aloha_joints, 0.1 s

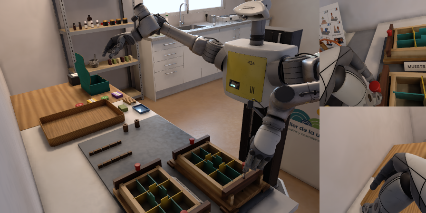R joints 101 86 -71 112 -123 88 -39, 658 -350 1203, 79 19 -58, 24 -97 0, 17, tips 15 27 134, 16 74 135, 7 47 80, -11 43 71. L joints 92 96 -95 130 -120 58 -78, 513 327 921, 13 -26 -96, -87 -50 1, 6, tips 16 -35 134, 17 -65 136, 7 -49 69, -12 -46 61. Torso joints 620. Base. Camera 1069 687 1449, -49 -75 -43, -82 57 -6
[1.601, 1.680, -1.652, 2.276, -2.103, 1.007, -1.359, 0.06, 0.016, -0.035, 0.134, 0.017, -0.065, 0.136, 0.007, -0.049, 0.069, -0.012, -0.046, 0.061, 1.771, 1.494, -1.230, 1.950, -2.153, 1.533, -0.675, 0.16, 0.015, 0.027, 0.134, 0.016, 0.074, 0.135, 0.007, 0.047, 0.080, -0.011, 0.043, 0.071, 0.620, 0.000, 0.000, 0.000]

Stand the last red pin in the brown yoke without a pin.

[1.601, 1.679, -1.652, 2.275, -2.102, 1.007, -1.359, 0.06, 0.016, -0.034, 0.134, 0.017, -0.066, 0.136, 0.007, -0.049, 0.069, -0.012, -0.046, 0.061, 1.771, 1.494, -1.231, 1.949, -2.154, 1.533, -0.675, 0.17, 0.015, 0.027, 0.134, 0.016, 0.074, 0.135, 0.007, 0.047, 0.080, -0.011, 0.043, 0.071, 0.620, 0.000, 0.000, 0.000]
